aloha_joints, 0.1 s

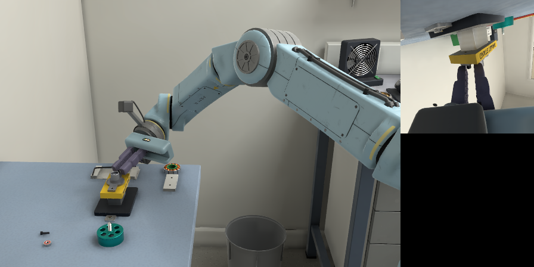R joints 56 70 13 60 19 107 16, 576 -353 62, 47 83 -30, -87 49 1, 10. Torso joints 534. Base. Camera 360 487 502, 6 -92 -40, -100 -6 -1
[0.976, 1.228, 0.220, 1.052, 0.335, 1.867, 0.278, 0.14, 0.534, 0.000, 0.000, 0.000]

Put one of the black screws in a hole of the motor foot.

[0.976, 1.221, 0.220, 1.056, 0.334, 1.870, 0.280, 0.28, 0.534, 0.000, 0.000, 0.000]
